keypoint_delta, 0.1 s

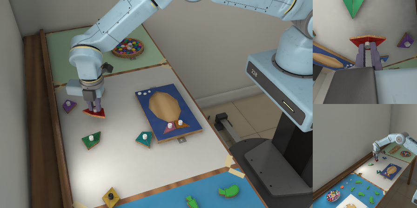R -188 625 690, 0 100 -1, -99 0 16, 12. Base. Camera 690, -1 67 75, 100 1 0

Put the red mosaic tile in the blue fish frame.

R529499499494500494509500510
